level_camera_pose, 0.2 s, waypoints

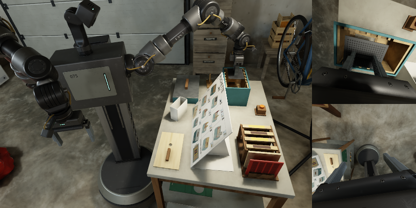R -349 536 472, 0 100 0, -100 0 -9, 110. L 422 686 1074, -1 100 0, -20 0 -98, 49. Base. Camera 846, -7 64 77, 99 10 0
R413634368500600500400500491110 L606672518499600500480500402049 B500500500

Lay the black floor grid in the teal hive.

L606674518499600500480500402039
